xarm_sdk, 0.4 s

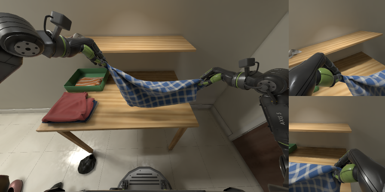R 482 -274 309, 26 59 -77, 96 -19 18, 0, tips 13 41 125, 20 53 126, 4 54 126, -12 47 121, -28 49 109. L 489 169 413, 24 -46 -85, -96 1 -28, 0, tips 15 -41 125, 17 -51 126, 4 -46 125, -13 -47 122, -27 -49 110. Base. Head 0 46. Camera 103 0 605, 70 0 -72, 0 -100 0
right.set_servo_cartesian([482.3, -274.1, 309.5, 166.4, -38.1, 87.1])
right.set_gripper_position(0)
right.move_thumb(13.1, 40.8, 124.8)
right.move_index(20.1, 53.1, 126.3)
right.move_middle(4.1, 53.5, 125.9)
right.move_ring(-12.3, 46.9, 121.2)
right.move_little(-28.1, 49.0, 109.3)
left.set_servo_cartesian([488.7, 169.4, 412.8, -161.8, -25.9, -98.8])
left.set_gripper_position(0)
left.move_thumb(15.0, -41.0, 124.7)
left.move_index(17.1, -51.0, 125.6)
left.move_middle(4.3, -45.8, 125.0)
left.move_ring(-12.6, -47.1, 121.8)
left.move_little(-27.2, -49.4, 109.5)
base.move(0.0, 0.0, 0.0)
head.move(-0.1, 45.8)

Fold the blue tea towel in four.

right.set_servo_cartesian([480.0, -273.7, 340.5, 166.3, -31.3, 88.6])
right.move_thumb(18.0, 64.8, 114.4)
right.move_index(20.2, 37.5, 119.9)
right.move_middle(4.5, 45.7, 122.0)
right.move_ring(-12.3, 47.2, 121.1)
right.move_little(-27.9, 49.8, 109.3)
left.set_servo_cartesian([479.4, 192.9, 371.6, -163.3, -22.8, -97.2])
left.move_thumb(17.8, -65.4, 113.9)
left.move_index(19.5, -36.6, 120.3)
left.move_middle(4.7, -39.8, 122.1)
left.move_ring(-12.6, -47.6, 121.6)
left.move_little(-27.1, -50.2, 109.5)
